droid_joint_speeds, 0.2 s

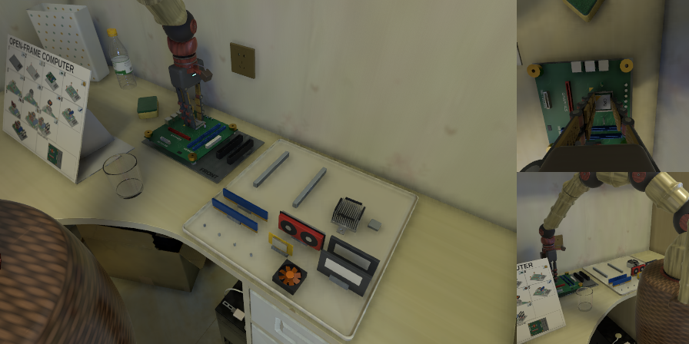R joints -2 52 26 59 0 43 -68, 750 28 829, 0 0 -100, 94 -34 0, 33. Torso joints 313. Base. Camera -2 -407 1379, 70 21 -68, 29 -96 0

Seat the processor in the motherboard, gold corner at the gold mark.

[0.00, 0.00, 0.00, 0.00, 0.00, 0.00, 0.00, 0.65, 0.000, 0.000, 0.000, 0.00]
